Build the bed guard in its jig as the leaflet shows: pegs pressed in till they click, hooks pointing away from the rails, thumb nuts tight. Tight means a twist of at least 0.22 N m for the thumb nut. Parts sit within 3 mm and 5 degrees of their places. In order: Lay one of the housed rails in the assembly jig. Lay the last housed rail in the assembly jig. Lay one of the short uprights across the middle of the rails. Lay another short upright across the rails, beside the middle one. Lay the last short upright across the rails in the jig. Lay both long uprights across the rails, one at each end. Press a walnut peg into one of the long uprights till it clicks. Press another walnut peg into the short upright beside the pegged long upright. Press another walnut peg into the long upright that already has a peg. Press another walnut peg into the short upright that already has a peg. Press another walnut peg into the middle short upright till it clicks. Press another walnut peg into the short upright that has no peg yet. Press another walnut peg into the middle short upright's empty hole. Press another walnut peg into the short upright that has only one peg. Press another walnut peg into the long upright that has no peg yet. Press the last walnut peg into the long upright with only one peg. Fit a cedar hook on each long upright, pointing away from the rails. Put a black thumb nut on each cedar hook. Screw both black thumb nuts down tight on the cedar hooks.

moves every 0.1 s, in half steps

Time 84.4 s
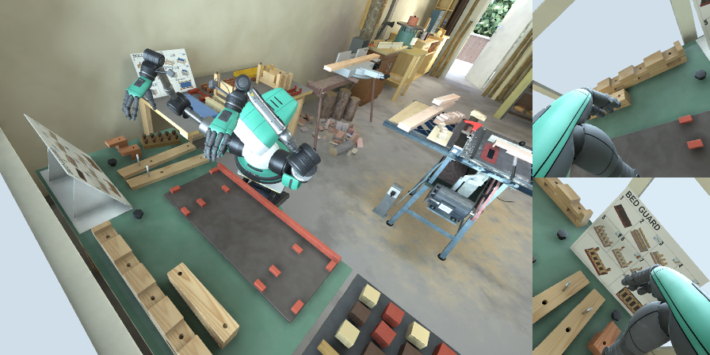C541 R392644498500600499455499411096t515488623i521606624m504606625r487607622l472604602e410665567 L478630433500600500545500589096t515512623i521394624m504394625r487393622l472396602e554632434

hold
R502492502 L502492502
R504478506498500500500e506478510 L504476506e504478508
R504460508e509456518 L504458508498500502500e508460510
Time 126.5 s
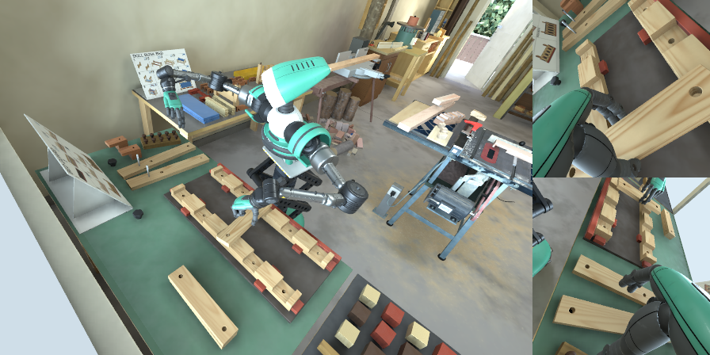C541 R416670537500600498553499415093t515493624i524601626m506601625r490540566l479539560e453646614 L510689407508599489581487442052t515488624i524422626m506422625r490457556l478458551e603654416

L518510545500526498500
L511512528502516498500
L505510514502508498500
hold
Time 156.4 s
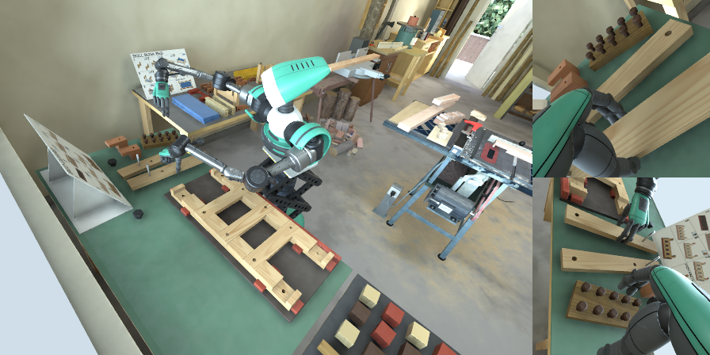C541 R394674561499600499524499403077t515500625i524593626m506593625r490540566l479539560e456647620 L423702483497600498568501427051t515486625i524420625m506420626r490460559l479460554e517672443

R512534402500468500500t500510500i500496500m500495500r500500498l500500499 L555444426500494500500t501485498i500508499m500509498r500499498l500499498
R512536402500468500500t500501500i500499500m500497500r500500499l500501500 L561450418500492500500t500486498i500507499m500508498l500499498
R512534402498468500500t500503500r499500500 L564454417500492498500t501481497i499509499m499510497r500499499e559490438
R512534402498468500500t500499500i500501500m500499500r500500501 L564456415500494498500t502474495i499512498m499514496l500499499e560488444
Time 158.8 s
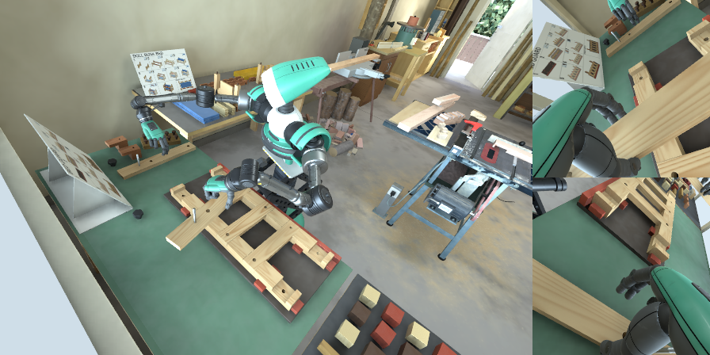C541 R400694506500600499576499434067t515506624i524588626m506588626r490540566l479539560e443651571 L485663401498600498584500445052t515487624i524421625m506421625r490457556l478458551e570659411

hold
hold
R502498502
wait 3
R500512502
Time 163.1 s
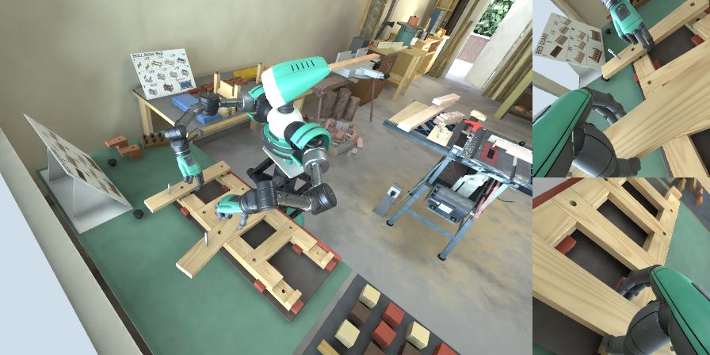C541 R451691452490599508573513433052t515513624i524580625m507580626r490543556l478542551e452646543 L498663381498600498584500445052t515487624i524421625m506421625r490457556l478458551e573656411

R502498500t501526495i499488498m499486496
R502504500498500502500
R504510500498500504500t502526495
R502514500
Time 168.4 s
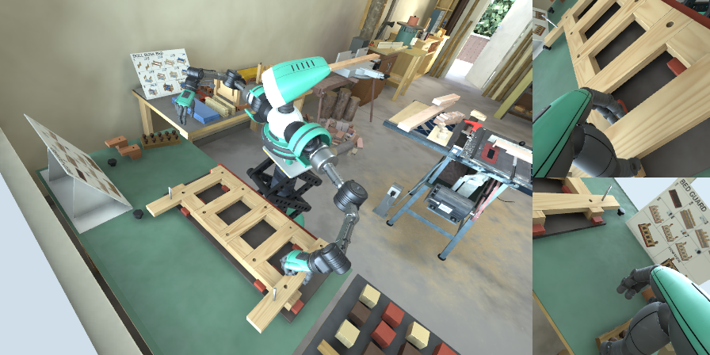C541 R426670543499600500469499405068t515505624i523588625m506588625r490540566l478539560e471648635 L556692357509599489573486433051t515487624i524421625m506421625r490457556l478458551e602654416

L498510504492502506500
L500514504
L500514502
L498510504
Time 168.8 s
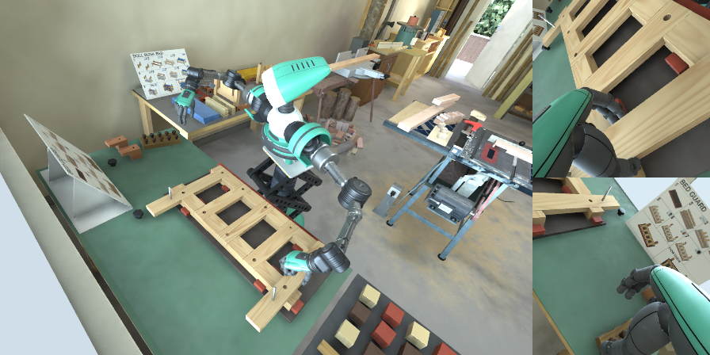C541 R426670543499600500469499405068t515505624i523588625m506588625r490540566l478539560e471648635 L556695357506599485572486433051t515487624i524421625m506421625r490457556l478458551e605652417

L496504504
L498500504504500504500
L498500502508500510500
L502502500513500515500
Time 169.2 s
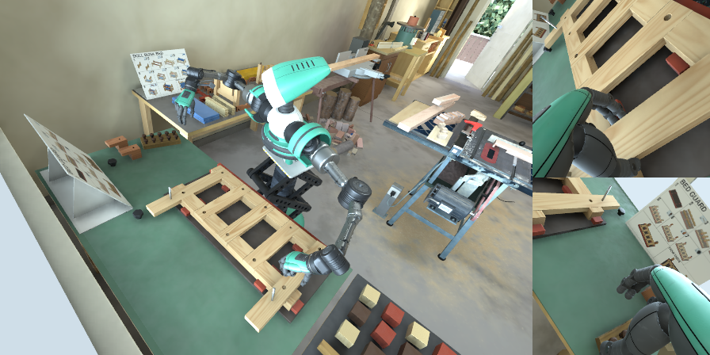C541 R426670542499600500469499405068t514505624i523588625m506588625r490540566l478539560e471648635 L555696357503599488573489432052t515488624i524421625m506421625r490457556l478458551e605652417

L502506498513502515500
L502512498510502510500
L502516500
L504514504
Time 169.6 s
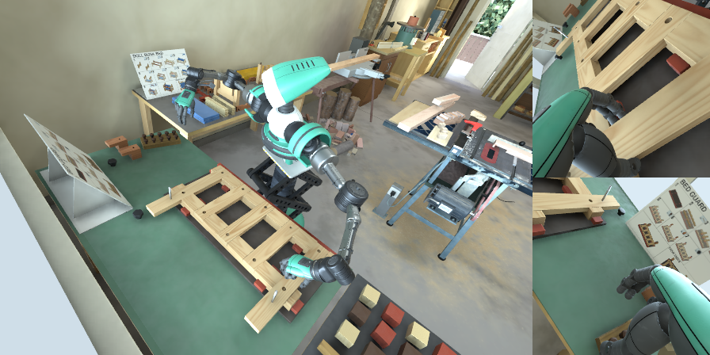C541 R426670542499600500469499405068t515505624i523588625m506588625r490540566l478539560e471648635 L555698357496600495573499431051t515487624i524421625m506421625r490457556l478458551e603654416

L504508504500500500500
L504504504
hold
hold
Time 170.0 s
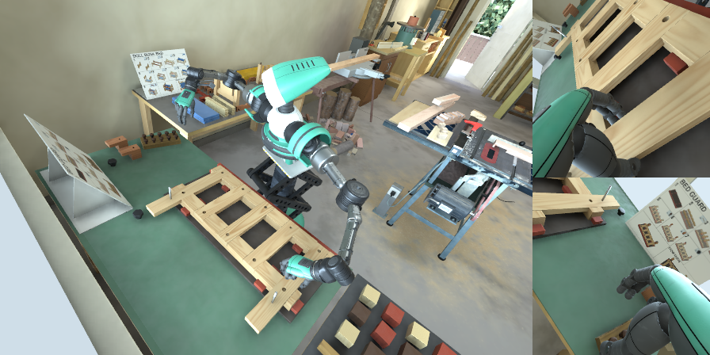C541 R426670543499600500469499405068t514505624i523588625m506588625r490540566l478539560e471648635 L556700358496600495573500432051t515488624i523421625m506421625r490457556l478458551e604654416

hold
R494506504 L500502500t501486499i500506500m500507499
R486516505500498500500t500503500i500497500m500497500 Lt500501500i500501500m500501500
R476528509500496500500t500508500i500492500m500492500 Li500499500m500499500
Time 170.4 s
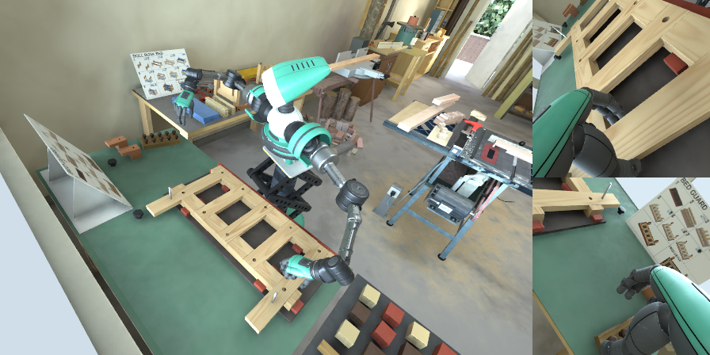C541 R424672543499600499470499405065t515507624i523586625m506586625r490540566l478539560e471648635 L556700358496600495573500431054t515490625i524421625m506421625r490457556l478458551e604654416

R466538511500494500500t500512500i500488500m500488500 Lt500501500i500498500m500498500
R459546512500494500500t500511500i500488500m500488500 L502500500t500501500i500497500m500498500
R457548514500494500500t500510500i500489500m500489500 L500496500t500502500i500497500m500497500
R457548516500492500500t500508500i500495500m500495500 L500484500t500506500i500493500m500493500r500502503l500501503
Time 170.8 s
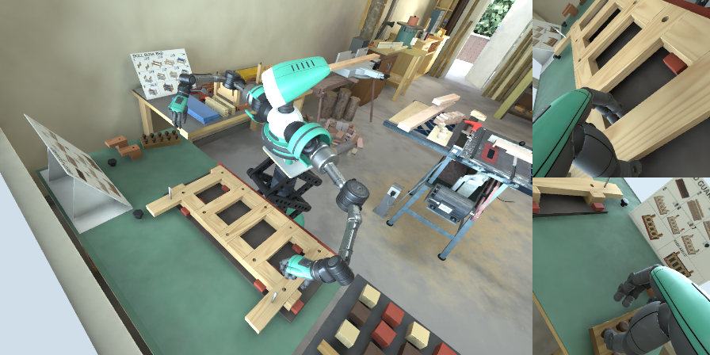C541 R416681546499600500474499403037t515520625i523572625m506572626r490540566l478539560e470649635 L556700358496600495573500431059t515491624i524417625m506418625r490457556l478458551e604654416

R459548516500492500500t500503500i500497500m500497500 L498470502500498500500t500504500r500503504
R463542512t500503500m500499500 L490454512500494500500i500496500r500502507l501502506
R472532509500496502500t501504499i500496499m500496499r500500499l500501499 L477446527502490500500l500501503
R484518507t500502500i500499500m500499500r500499500l500501500 L458446548502484500500r500500504l500500503
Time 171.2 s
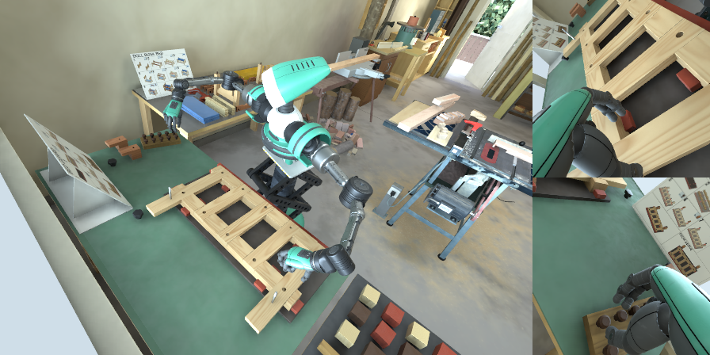C541 R409689548499600500478499402029t515524624i523569625m506569625r490540566l478539559e469650633 L552690361496600495576500435068t515495624i524412625m506412625r490460563l478460556e606651417

R492508504r500499500 L441452566502476500500t500499500r500500502l500500502e547450526
R498502502r500500501 L431458577502472500500r500500502
R500500502500500500500 L427462581502470500500r500500502
L426464583504470500500l501500501
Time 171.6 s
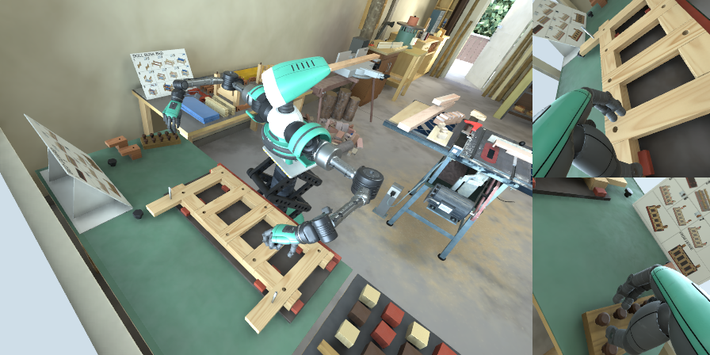C541 R408690549499600500478499402030t515524625i523570625m506569625r490540566l478540560e468650633 L538682377499600495587499451067t515494624i524412625m506412625r490460566l478460558e615641423

R500500500 L424464585504468502500
L424462583502468502500
L424462583502470502500l500501501
L427464579504472502500
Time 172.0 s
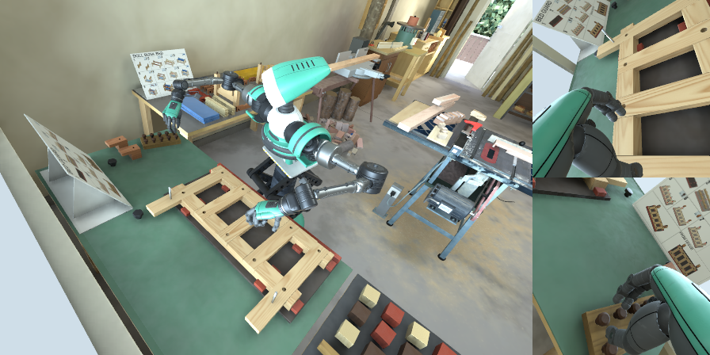C541 R408690549499600500478499402030t515524625i523570625m506569625r490540567l478540560e468650633 L523675394499600496596500471067t515494624i524412625m506412625r490460566l479461559e618637426

L433466573504474500500
L448474556502478500500
L466482539500486502500
L483490519500492502500
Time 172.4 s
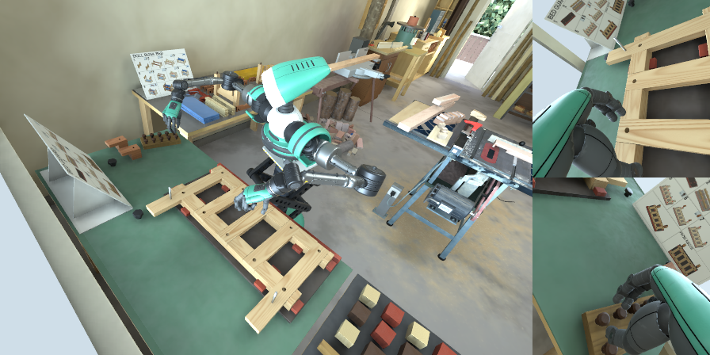C541 R408690548499600500478499402030t515524625i523570625m506569625r490540567l478540560e468650633 L514670404500600497599500484067t515494624i524412625m506412625r490460566l478461560e615638424

hold
hold
hold
hold
R500512500
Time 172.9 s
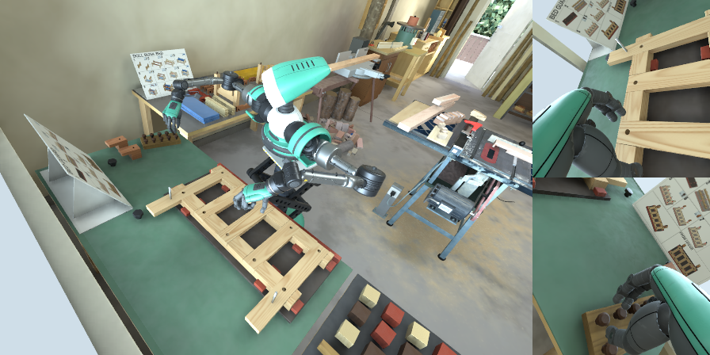C541 R408690548499600500478499402030t515524625i523570625m506569625r490540567l478540560e468650633 L513670404499600497599500485067t515494624i524412625m506412625r490460566l478461560e615638424

R500528500
R500540502
R500540502
R500534500
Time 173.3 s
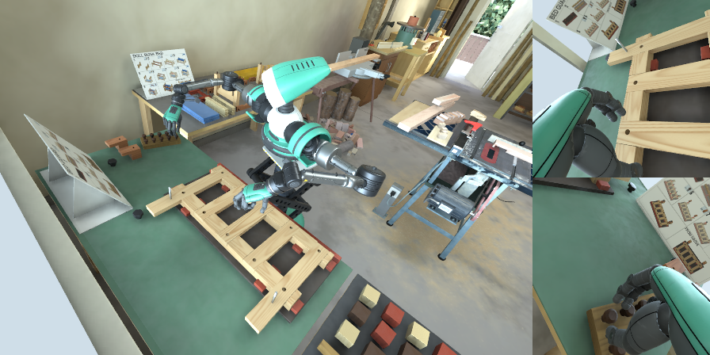C541 R408697549499600500478499402030t515524625i523570625m506569625r490540567l478540560e469650633 L513670404499600497599500485067t515494624i524412625m506412625r490460566l478461560e615638424

R500524500
R500512500
hold
hold
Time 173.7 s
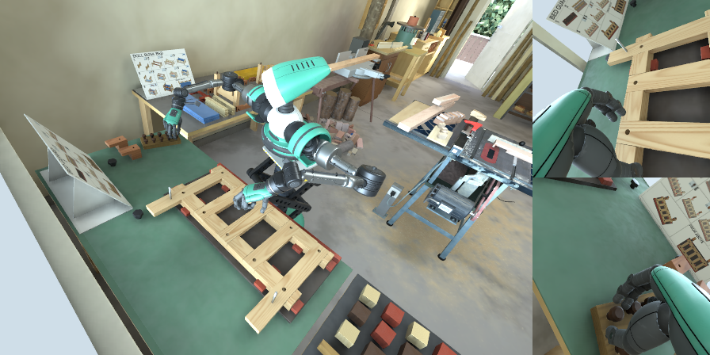C541 R408700549499600500478499402030t515524625i523570625m506569625r490540567l478540560e469651633 L513670404499600497599500485067t515494624i524412625m506412625r490460566l478461560e615638424

Rt500503500i500497500m500497500
Rt500509500i500492500m500491500
Rt500507500m500493500
Rt501506499i500497500m500497499r500500499l501500499
Rt500501500i500498500m500498500l501499500
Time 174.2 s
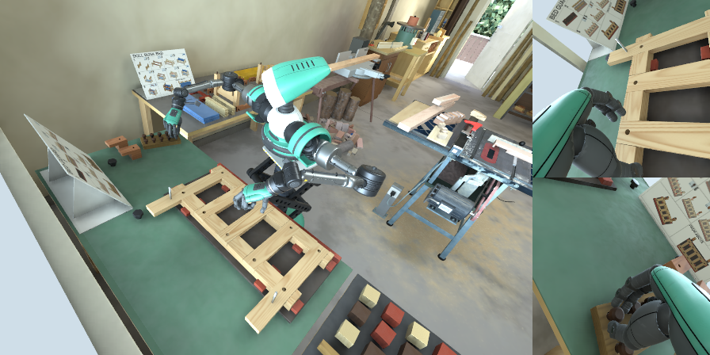C541 R408700549499600500478499402017t515531625i523563626m506562625r490540566l478540560e469651633 L513670404499600497599500485067t515494624i524412625m506412625r490460566l478461560e615638424

Rm500499500
Rt500506499i500495499m500496499r500500499l500500499
R500500500t501512496i499494498m500494497r500500497l500500497
Rt501515495i499493498m500493497
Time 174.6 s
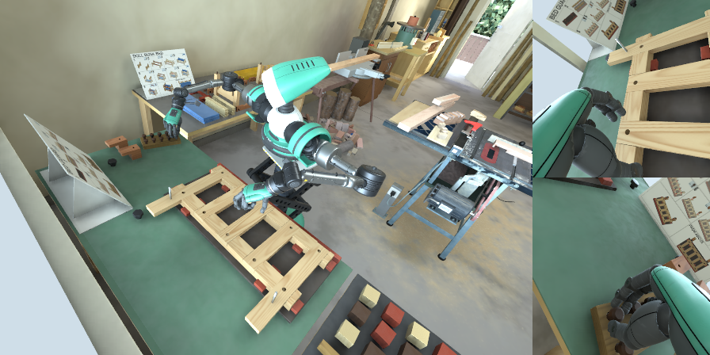C541 R408700549499600500478499402015t515532625i524562626m506561625r490540565l479539559e469651633 L513670404499600497599500485067t515494624i524412625m506412625r490460566l478461560e615638424

Rt501513496r500500497l501500497
Rt501513496i499492498m500493498r500500497
Rl501501498
Rr500500497l500500498
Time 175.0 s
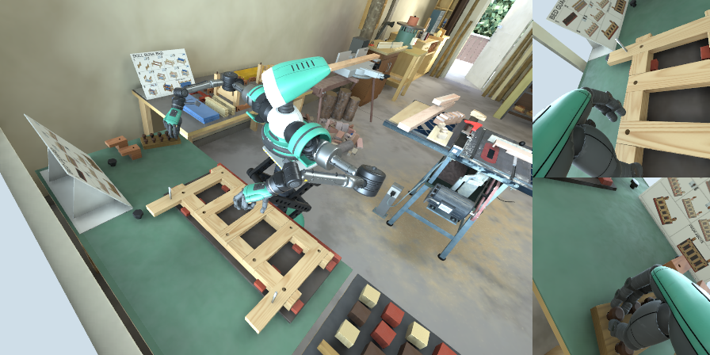C541 R408700549499600500478499402013t515533624i524561626m506561625r490540561l479540555e469651633 L513670404499600497599500485067t515494624i524412625m506412625r490460566l478461560e615638424

hold
Rr500501497l500500498
R500498500
R500492500 L498500504
R500484500r499501498l500501499 L496500508
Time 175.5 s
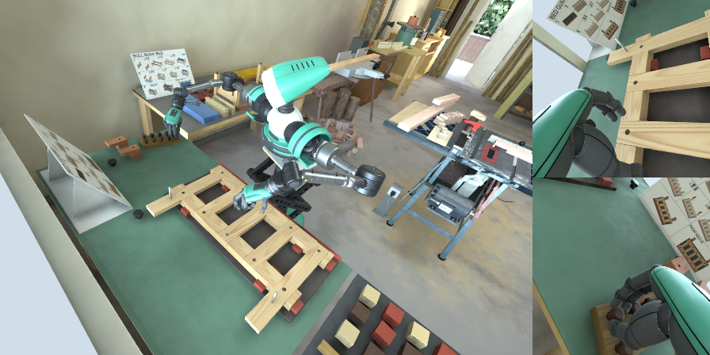C541 R408700548499600500478499402013t515533624i524561626m506560625r490541558l479540553e469651633 L513670404499600497599500485067t515494624i524412625m506412625r490460566l478461560e615638424

R502470496 L494500512
R505460486500498500500 L494498510
R508458462500496500500t502513496r500502499l500501499 L496498506
R513466436500494500500 L500500502
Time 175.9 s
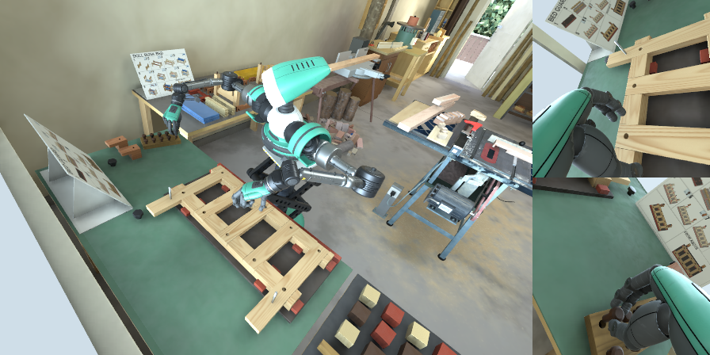C541 R409693545499600499479499402013t515533624i524561626m506560625r490542556l478541552e467650632 L512670406499600497599500485067t515494624i524412625m506412625r490460566l478461560e614639423

R520476413500494500500
R526486399500492500500
R534490393500492500500
R542490396500490500500e456494442
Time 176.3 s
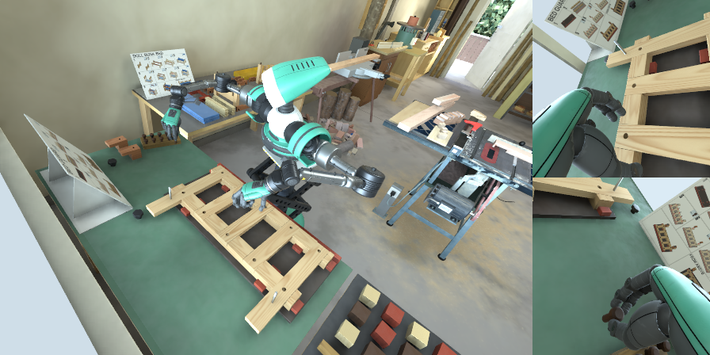C541 R414689526499600500484500401013t515533624i524561626m506560625r490543556l478542551e458650622 L512670406499600497599500485067t515494624i524412625m506412625r490460566l478461560e614639423

R554490402498490500500e464492446
R562490408498490500500e470492451
R572490417498492500500
R579490425500492502500
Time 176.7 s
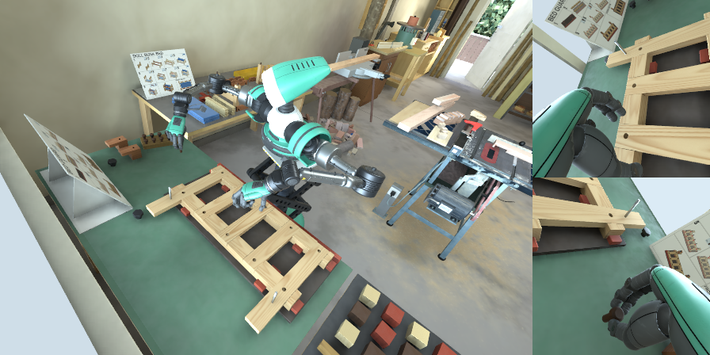C541 R426687507499600499491499400013t515533624i524561626m506560625r490543556l478542551e451649611 L512670406499600497599500485067t515494624i524412625m506412625r490460566l478461560e615639423

R587490434500492502500
R594490442498492500500
R600490448498492500500e486488461
R602492454500492500500e486484459
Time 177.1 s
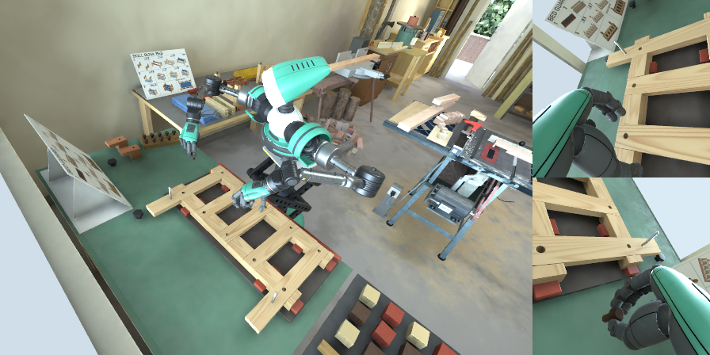C541 R445686494499600499496499400013t515533624i524561626m506560625r490543556l478542551e447648602 L512670406499600497599500485067t515494624i524412625m506412625r490460566l478461560e614639423

R604492460500492500500e486488455
R604494464500492498500e488488453
R597498468500494500500
R589500472498494500500
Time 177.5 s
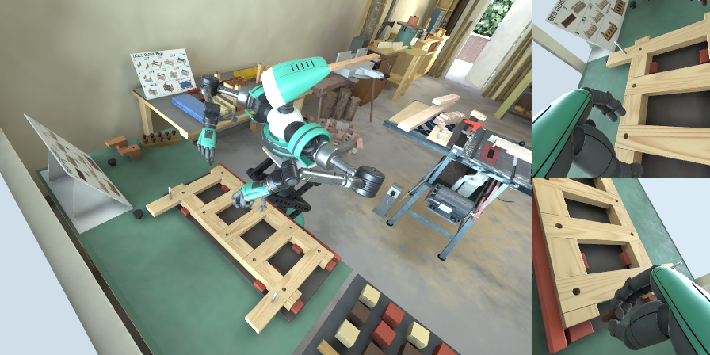C541 R466684486499600499502499400013t515533624i524561626m506560625r490543556l478542551e445645592 L512670406499600497599500485067t515494624i524412625m506412625r490460566l478461560e615639423

R565506481
R538506490
R516504497500498498500
hold
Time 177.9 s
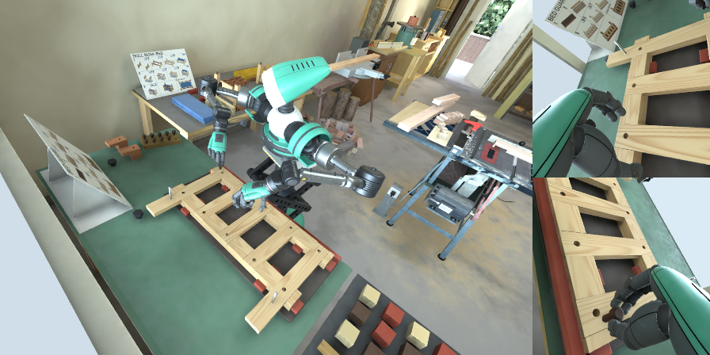C541 R475686483499600499503499400013t515533624i524561626m506560625r490543556l478542551e444645587 L512670406499600497599500485067t515494624i524412625m506412625r490460566l478461560e614639423

hold
hold
R508506496502500500500
R516514493
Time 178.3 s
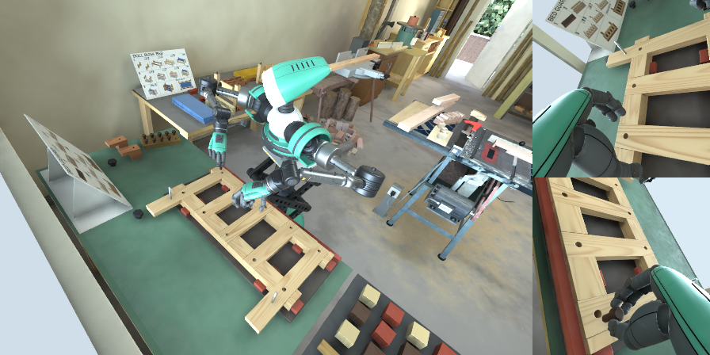C541 R476686483499600500504500400013t515533624i524561626m506560625r490543556l478542551e444645586 L512670406499600497599500485067t515494624i524412625m506412625r490460566l478461560e614639423

R518514493502500500500
R512512495
R504510496
R500512498
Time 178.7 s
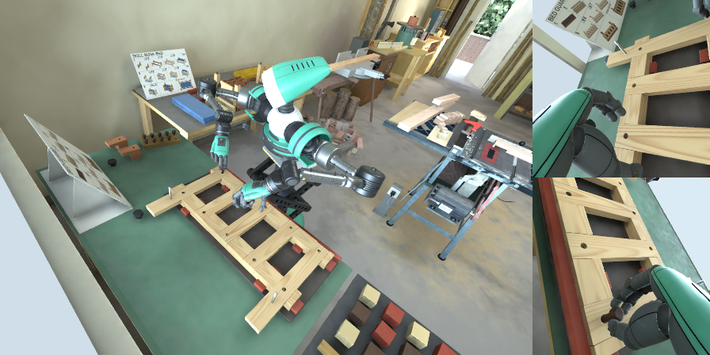C541 R478689482499600500504500400013t515533624i524561626m506560625r490543556l478542551e443645584 L512670406499600497599500485067t515494624i524412625m506412625r490460566l478461560e614639423

R500512498
R502514498
hold
hold
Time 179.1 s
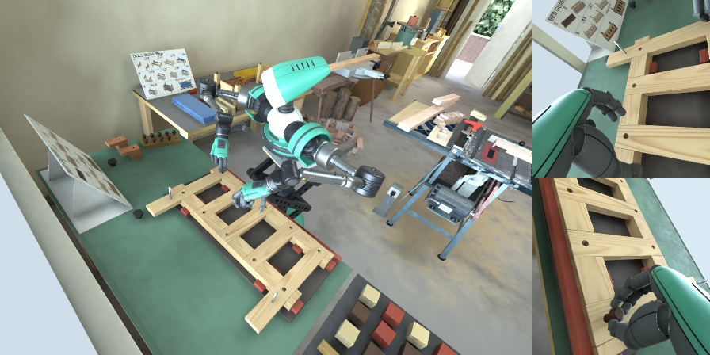C541 R479691481499600500504500400013t515533624i524561626m506560625r490543556l478542551e443647583 L512670406499600497599500485067t515494624i524412625m506412625r490460566l478461560e614639423

hold
R500506502t502521492i498488495m499490495r500500501
R500510502t502521493i498489496
R500508500t501507498i499496499m500497499r499500500
R500504500502500500500t500499500i500501500m501501500r500500499
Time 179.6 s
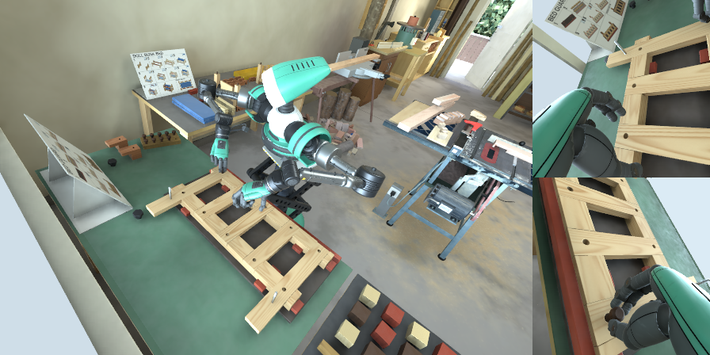C541 R478692482499600500504500400012t515533624i524560625m506560625r490543557l478542551e443647583 L512670406499600497599500485067t515494624i524412625m506412625r490460566l478461560e614639423

R500504500t500498500i500502500m501502500
Rt500498500i500503500m500503500
Rt500498500i500503500m500503500
hold
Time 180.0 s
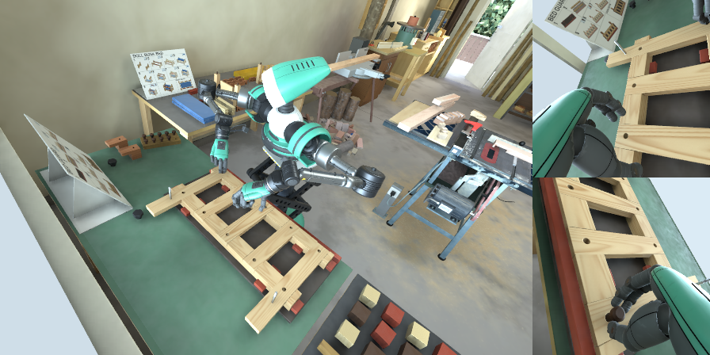C541 R478693482499600501504501400019t515530624i524564625m507564625r490543556l478541551e443647583 L512670406499600497599500485067t515494624i524412625m506412625r490460566l478461560e614639423

Ri500502500m500502500r500500501l500500501
R500498500t500498500i500503500m500503500r500500503l500499503
R500488500t500495500i500505500m500506500r500499503
R500478498t500495500r500498506l501498506
R501476484498500502500r500499504l500500504e501480484
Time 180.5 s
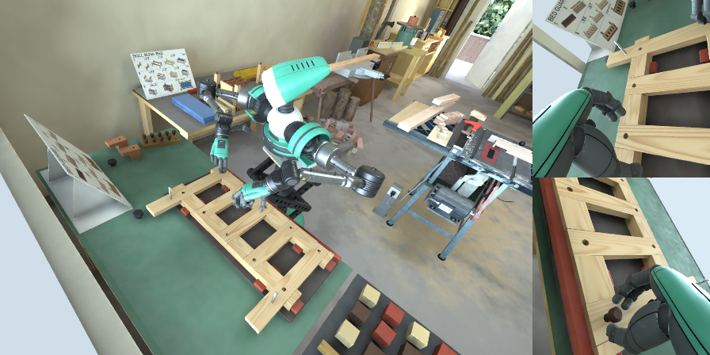C541 R478691481499600501504501400029t515525624i524569625m507569625r490542560l478540554e443646583 L512670406499600497599500485067t515494624i524412625m506412625r490460566l478461560e614639423

R501484472r500500504l500500503e499486474
R501496468498500500500r500500502l500500502e499496472
R499508476498500500500r500500502
R499518486r500500502
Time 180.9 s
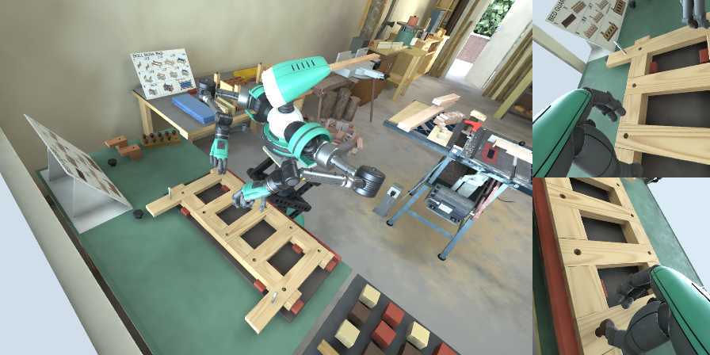C541 R479689476499600500504500400032t515523624i524570625m507570625r490541564l478540558e443645578 L512670406499600497599500485067t515494624i524412625m506412625r490460566l478461560e615639423

R500526496r500500502l501500501
R500534500r500499501
R500540500t501504500r500499501
R498536498t502506500
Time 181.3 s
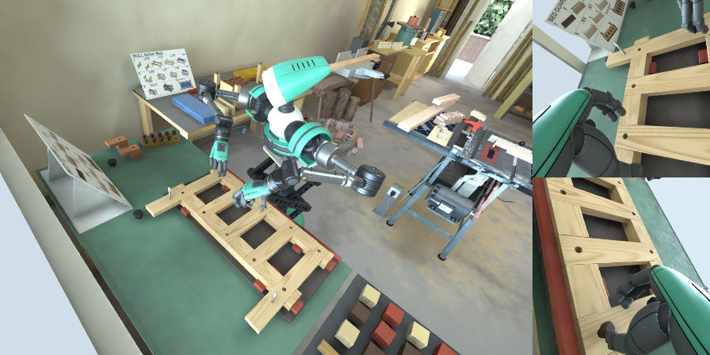C541 R478692476498600499504499400036t513519624i524570625m507570625r490540566l479540559e443646577 L512670407499600497599500485067t515494624i524412625m506412625r490460566l478461560e614639423

R500536498t503508501
Rt503509501l500499500
R500520498t504511500
Rt505513500
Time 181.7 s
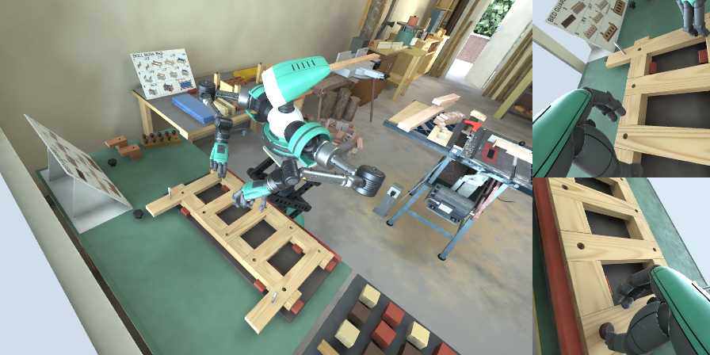C541 R479694476498600500504500400038t512518625i524570625m507570625r490540566l479539559e443647577 L512670407499600497599500485067t515494624i524412625m506412625r490460566l478461560e614639423

Rt505514499
R498518496t506515499 L496502498
R498512496t506515498 L494502504
R498502498t506516498 L488502511
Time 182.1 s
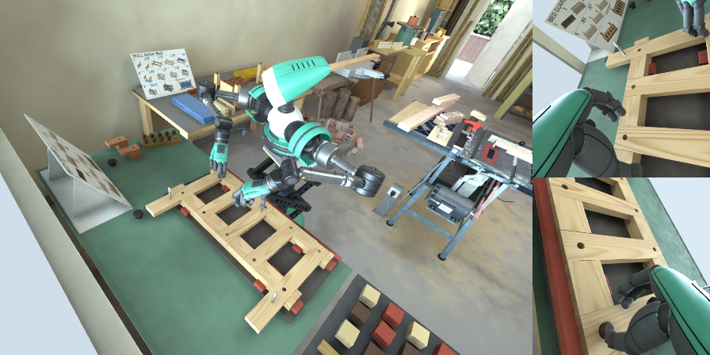C541 R478694476498600500504501400036t514519625i524570625m507570625r490540566l479539559e443647577 L511670408499600497599500485067t515494624i524412625m506412625r490460566l478461560e614639423

R492486506t506517498 L481500525
R479472519 L477500535
R460472542 L481498533
R441482566t498495500e510496589 L485498525
